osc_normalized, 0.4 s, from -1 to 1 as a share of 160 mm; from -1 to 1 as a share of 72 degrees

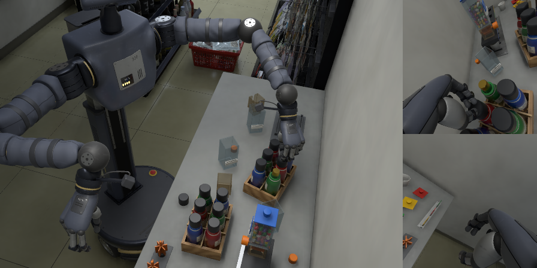R 505 -476 1093, 1 0 -100, 35 -94 0, 38, tips 15 20 125, 23 74 125, 6 74 125, -10 40 66, -22 39 60. L 677 204 979, 2 -1 -100, -79 61 -2, 6, tips 16 -36 124, 23 -57 125, 6 -58 125, -10 -40 66, -21 -39 60. Base. Camera 1015 -646 1927, -47 54 -70, 75 67 2

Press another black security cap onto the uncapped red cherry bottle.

[0.028, 0.006, -0.002, -0.001, 0.004, 0.000, 0.21, 0.000, 0.000, 0.000, 0.000, 0.000, 0.000, 0.000, 0.000, 0.000, 0.000, 0.000, 0.000, 0.000, 0.000, 0.000, 0.000, 0.000, 0.006, 0.000, 0.000, 0.000, 0.68, -0.006, 0.018, 0.006, 0.003, -0.015, 0.006, 0.006, -0.015, 0.008, 0.000, 0.000, 0.000, 0.000, 0.000, 0.000, 0.000, 0.000, 0.000]
